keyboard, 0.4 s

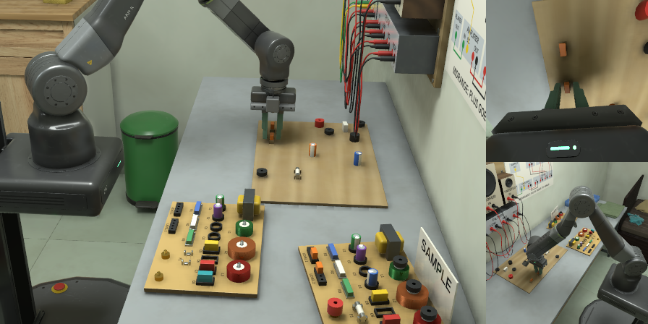R 81 703 1527, -1 100 0, 100 1 -7, 24. Base. Camera 735, 0 46 89, 100 -1 0

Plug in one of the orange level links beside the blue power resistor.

> r4 w1 x17
